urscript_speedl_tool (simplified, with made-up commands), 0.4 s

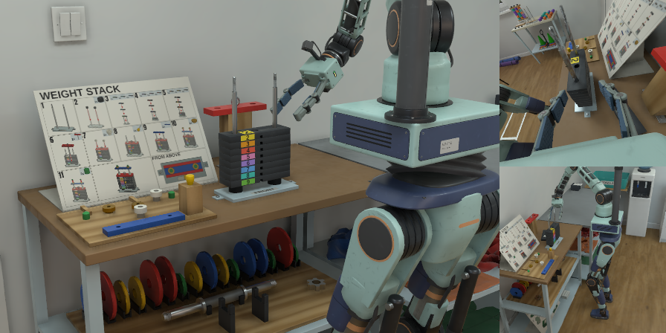R 99 322 1670, -61 58 -54, -66 1 75, 75. Base. Camera 502, 0 27 96, 100 0 0

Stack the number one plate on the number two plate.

speedl(in_tool([-0.161, 0.133, 0.027, 0.23, -0.03, -0.18]), a=5)
rq_move(117)
set_base([0.000, 0.000, 0.000])
